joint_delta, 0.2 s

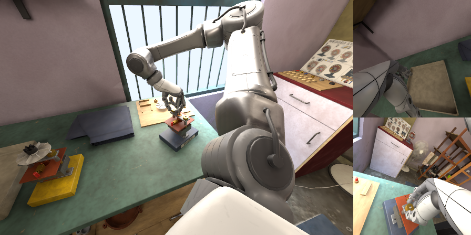R joints 118 89 -126 105 -72 109 -5, 407 -460 156, -2 -1 -100, -86 -51 2, 15, tips 16 34 134, 26 66 136, 7 65 135, -11 46 60. L joints 77 57 -44 115 67 -99 66, 658 190 275, 0 0 -100, -100 0 0, 104, tips 9 10 133, 25 -112 135, 6 -113 135, -11 -113 131. Torso joints 628. Base. Head -54 38. Camera 106 -70 498, 46 -63 -62, -81 -59 0

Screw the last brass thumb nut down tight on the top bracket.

R503500506510479502469501t500500499i500500499m500501500r500500500 B500500500
